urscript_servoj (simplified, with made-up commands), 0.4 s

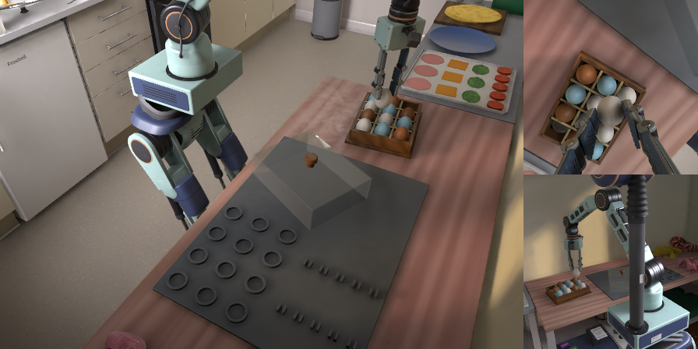R joints -16 31 -4 87 1 61 52, 555 124 162, 0 -1 -100, -64 -77 1, 38. Torso joints 374. Base. Camera 729 -857 720, -36 65 -67, 88 48 0
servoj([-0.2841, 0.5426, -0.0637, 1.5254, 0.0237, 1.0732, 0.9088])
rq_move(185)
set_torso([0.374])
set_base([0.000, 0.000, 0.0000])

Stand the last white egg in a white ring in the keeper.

servoj([-0.4084, 0.7251, -0.0464, 1.2461, 0.0227, 1.1553, 1.0561])
rq_move(189)
